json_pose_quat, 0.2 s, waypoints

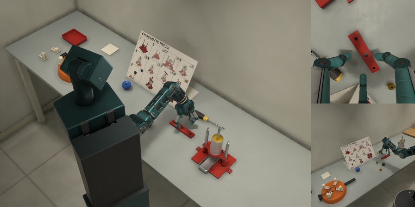R 186 -528 60, 0 0 -100, 69 72 0, 64, tips 0 -40 152, 35 20 153, -35 20 152. Base. Camera -815 217 1537, 59 -34 -73, -51 -86 -1
{"arm": {"position": [0.186, -0.528, 0.060], "rotation": [0.001, -0.373, -0.928, -0.001], "gripper": 0.064, "thumb": [0.000, -0.040, 0.152], "index": [0.035, 0.020, 0.153], "middle": [-0.035, 0.020, 0.152]}, "base": [0.000, 0.000, 0.000]}

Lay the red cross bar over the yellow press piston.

{"arm": {"position": [0.186, -0.528, 0.039]}}
